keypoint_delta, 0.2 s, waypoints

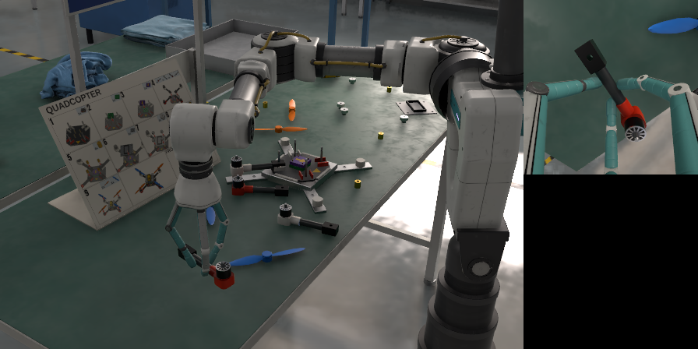R -118 740 973, 0 100 0, 96 0 -29, 23, tips 0 -19 199, 13 8 197, -17 11 200. Base. Camera 817, 0 49 87, 100 0 0

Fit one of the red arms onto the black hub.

R500490499515500496487500505t500503499i491495497m506501499 B500500500
